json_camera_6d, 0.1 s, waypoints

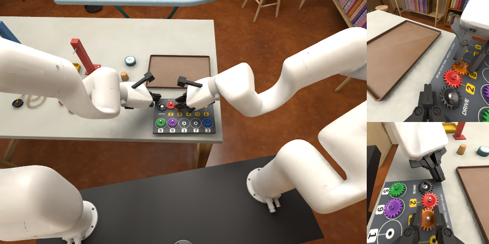R -6 -76 770, -75 27 61, 8 -87 49, 22. L -115 -99 794, 66 -3 76, 51 75 -42, 0. Camera 689, 0 -49 -87
{"right": {"position": [-0.006, -0.076, 0.770], "rotation": [-0.659, -0.415, -0.627, 0.084, -0.870, 0.487], "gripper": 0.022}, "left": {"position": [-0.115, -0.099, 0.794], "rotation": [0.555, -0.661, -0.506, 0.513, 0.750, -0.417], "gripper": 0.000}}

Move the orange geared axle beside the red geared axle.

{"right": {"position": [-0.005, -0.081, 0.761], "rotation": [-0.663, -0.416, -0.622, 0.086, -0.868, 0.488], "gripper": 0.022}, "left": {"position": [-0.115, -0.098, 0.796], "rotation": [0.559, -0.656, -0.507, 0.508, 0.754, -0.417], "gripper": 0.000}}
